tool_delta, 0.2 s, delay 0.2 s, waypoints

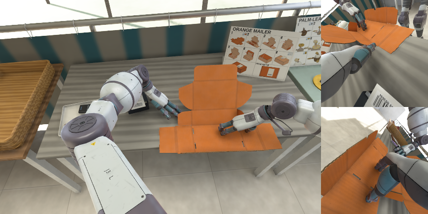R 336 788 467, -2 98 22, -100 -1 -5, 103, tips 20 -3 154, 28 121 155, 6 121 155. L -50 801 609, -10 99 3, -96 -11 27, 35, tips 72 -128 92, 38 -178 119, 6 -189 126. Base. Camera 1590, -3 78 63, 100 4 0

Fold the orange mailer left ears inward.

R503499509501501499501t501499500i502501500m500500500 L562469477508501481501t500500500i500499499m499500499 B500500500
